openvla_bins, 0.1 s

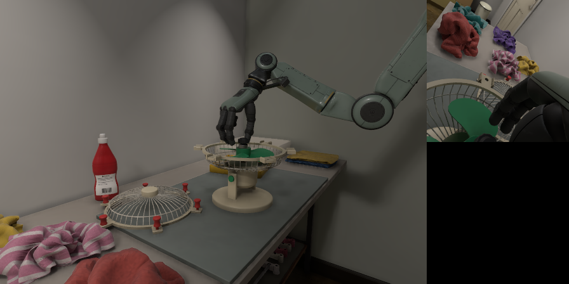R 80 -12 813, 0 98 17, -85 9 -52, 49, tips 17 20 149, 31 89 150, 8 89 149, -13 48 80. Base. Camera 347, 0 -98 -17

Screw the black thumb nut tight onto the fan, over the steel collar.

132 128 129 128 128 128 110 128 128 128 128 128 128 128 128 128 128 128 128 128 128 128
